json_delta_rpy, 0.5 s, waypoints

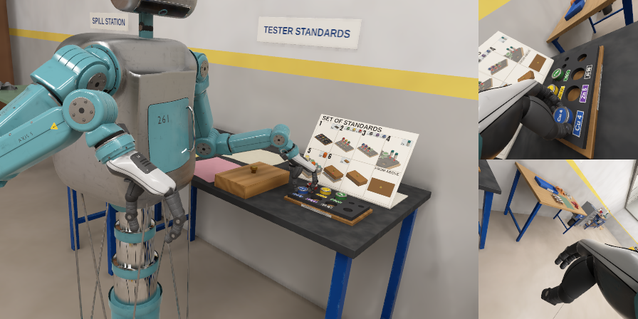R 330 -381 227, 0 0 -100, 99 10 0, 56, tips 15 11 125, 21 82 125, 4 82 125. L 426 430 43, 0 0 -100, -87 -49 0, 33, tips 16 -22 125, 21 -70 125, 4 -69 126. Base. Camera 672 -874 548, -35 89 -30, 92 39 8

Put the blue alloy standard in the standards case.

{"right": {"position": {"x": -0.4, "y": 0.0, "z": -0.4}, "rotation": {"roll": 0.2, "pitch": -0.2, "yaw": -0.1}, "grip": 0.59, "thumb": {"thumb_x": -0.3, "thumb_y": -0.9, "thumb_z": -0.2}, "index": {"index_x": 0.0, "index_y": 0.3, "index_z": 0.0}, "middle": {"middle_x": 0.3, "middle_y": -0.1, "middle_z": 0.0}}, "left": {"position": {"x": 0.0, "y": 0.0, "z": 0.5}, "grip": 0.40, "thumb": {"thumb_x": -0.2, "thumb_y": 3.3, "thumb_z": 0.0}, "index": {"index_x": 0.3, "index_y": -3.0, "index_z": -0.1}, "middle": {"middle_x": -0.1, "middle_y": -3.4, "middle_z": 0.0}}, "base": {"forward": 0.2, "left": 0.6, "turn_left": 0.0}}
